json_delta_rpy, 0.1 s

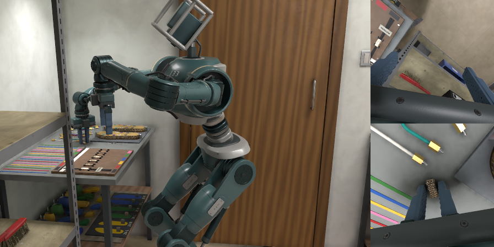R 433 -402 16, 0 0 -100, -94 -34 0, 21. L 401 162 231, 0 0 -100, 0 100 0, 110. Base. Camera 582 1465 582, -33 -91 -26, -94 34 0

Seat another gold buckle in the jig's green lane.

{"right": {"position": {"x": 0.9, "y": 0.5, "z": -1.0}}}
